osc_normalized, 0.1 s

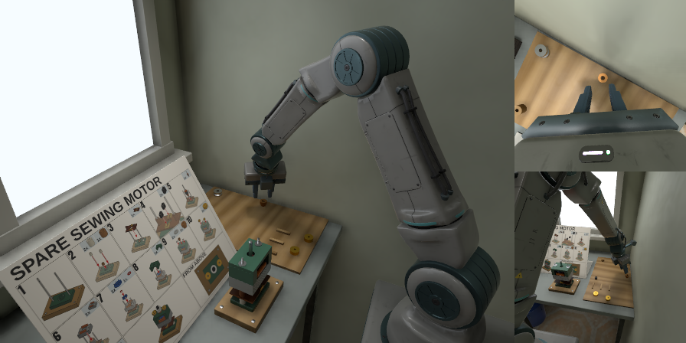R 530 -283 71, 20 -32 -93, -85 -53 0, 32. Base. Camera 173 511 626, 37 -79 -48, -90 -43 1

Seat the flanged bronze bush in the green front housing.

[0.010, -0.040, -0.013, -0.009, -0.010, -0.024, 0.42, 0.000, 0.000, 0.000]
